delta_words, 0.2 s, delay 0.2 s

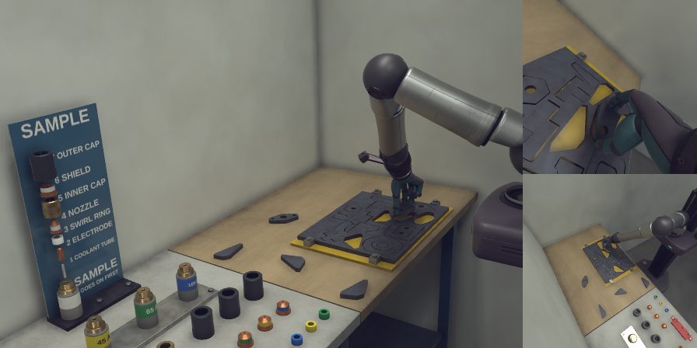R 382 672 1571, -1 100 -1, 57 1 82, 66, tips 15 7 125, 24 88 126, 6 88 125, -10 43 56, -22 42 51. Base. Camera 723, -2 33 94, 100 6 0

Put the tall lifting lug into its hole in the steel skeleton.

R right 3 down 6 away 3 cw 2 close 15t502534494i499483499m499483497r500500500l500500500 B500500500
